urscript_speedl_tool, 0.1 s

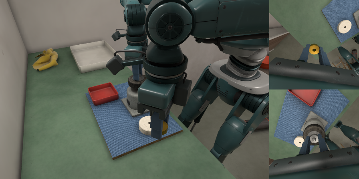R 2 332 588, 1 100 0, 34 -1 94, 25. L 44 272 266, 0 100 1, 44 -1 90, 29. Base. Camera 489, -2 56 83, 100 3 0

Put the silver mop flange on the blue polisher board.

speedl(in_tool([0.005, 0.009, -0.090, 0.00, 0.00, 0.00]), a=5) # right
rq_move(255) # right
speedl(in_tool([0.000, 0.000, 0.000, 0.00, 0.00, 0.00]), a=5) # left
rq_move(253) # left
set_base([0.000, 0.000, 0.00])
